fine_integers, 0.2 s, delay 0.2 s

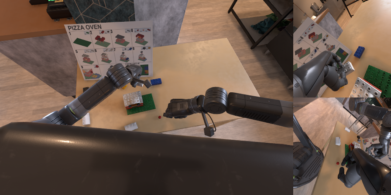R 223 -105 93, 0 1 -100, 0 100 1, 0, tips 17 37 106, 18 57 108, 6 44 74, -10 40 66, -21 39 59. L 398 84 100, 1 1 -100, -97 25 0, 8, tips 17 -30 107, 18 -61 109, 7 -44 68, -10 -41 61, -21 -40 55. Base. Head 5 66. Camera 54 4 692, 39 4 -92, 9 -100 0
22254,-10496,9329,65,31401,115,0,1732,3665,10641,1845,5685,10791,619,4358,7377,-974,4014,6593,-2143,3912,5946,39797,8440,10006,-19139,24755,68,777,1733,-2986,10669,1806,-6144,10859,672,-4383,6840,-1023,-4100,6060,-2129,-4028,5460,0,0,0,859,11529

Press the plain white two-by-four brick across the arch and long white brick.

22258,-10473,9333,66,31398,110,6,1777,3731,10576,1817,5654,10780,602,4307,7436,-982,4015,6501,-2128,3921,5945,35957,9234,11864,-12876,28487,-42,0,1734,-3290,10504,1906,-5544,10559,673,-4385,6621,-1021,-4198,5848,-2139,-4135,5236,-6,9,-3,868,11522
